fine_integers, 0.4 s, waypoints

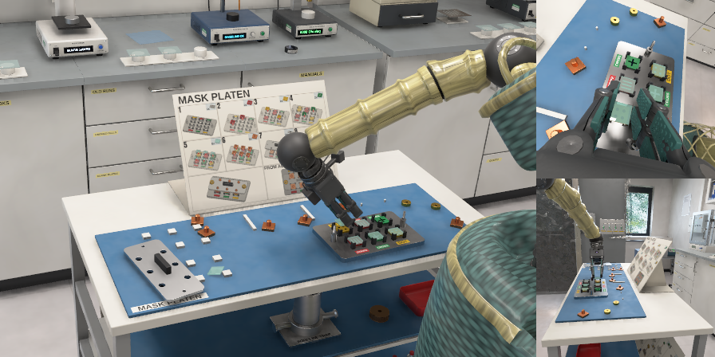R 709 -131 78, -3 -64 -77, -100 5 -1, 29. Camera -551 823 963, 77 -45 -46, -48 -88 6
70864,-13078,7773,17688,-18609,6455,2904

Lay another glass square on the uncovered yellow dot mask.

70938,-13084,6987,17687,-18614,6451,2048
